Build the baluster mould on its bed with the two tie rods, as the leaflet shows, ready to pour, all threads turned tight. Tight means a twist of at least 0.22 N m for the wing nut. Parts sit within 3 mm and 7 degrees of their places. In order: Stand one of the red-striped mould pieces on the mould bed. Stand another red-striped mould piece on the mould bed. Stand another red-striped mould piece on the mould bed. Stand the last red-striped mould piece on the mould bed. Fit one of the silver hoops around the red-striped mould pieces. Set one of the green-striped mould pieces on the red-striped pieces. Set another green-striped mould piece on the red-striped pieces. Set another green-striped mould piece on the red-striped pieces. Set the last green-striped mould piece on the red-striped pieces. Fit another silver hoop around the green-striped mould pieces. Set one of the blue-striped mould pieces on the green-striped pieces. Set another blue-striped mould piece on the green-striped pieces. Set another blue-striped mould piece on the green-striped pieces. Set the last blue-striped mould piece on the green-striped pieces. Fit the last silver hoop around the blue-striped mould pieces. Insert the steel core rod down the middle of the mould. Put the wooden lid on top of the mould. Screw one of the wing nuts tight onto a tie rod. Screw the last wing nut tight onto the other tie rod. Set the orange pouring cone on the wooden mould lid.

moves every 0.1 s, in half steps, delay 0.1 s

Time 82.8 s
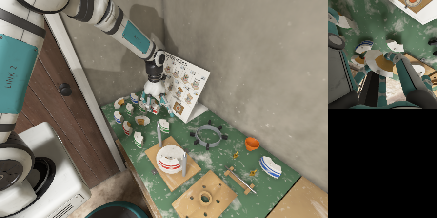C541 R481623398491600496514497401158t500381627i519494650m569595629r481527646l469490646e440499338

R514416392499534497500
R514424387499534497500
R516444381498536499500
R518468378498538499500
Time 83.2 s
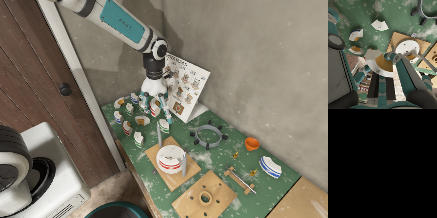C541 R484607375492600499489498401158t500381627i519494650m569595629r481527646l469490646e432486318

R518490378499538497500
R517506387498536496500
R511532414497526498500
R507558445498516499500
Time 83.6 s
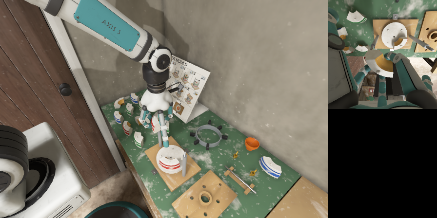C541 R488606351494600501463498407158t500381627i519494650m569595629r481527646l469490646e426481305

R505584474498508499500
R501596491
R499596497
R499582497500500500500
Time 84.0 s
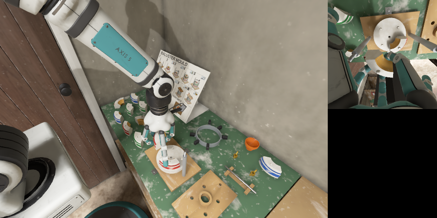C541 R488624346494600500458498409158t500381627i519494650m569595629r481527646l469490646e434484309

R499554497
R499528497
hold
hold
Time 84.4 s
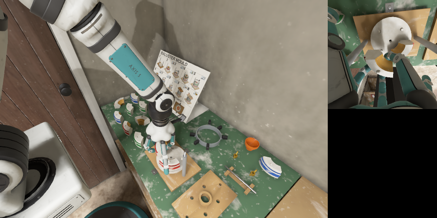C541 R488635346494600500458497409158t500381627i519494650m569595629r481527646l469490646e443489314

hold
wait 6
R498500499
hold
hold
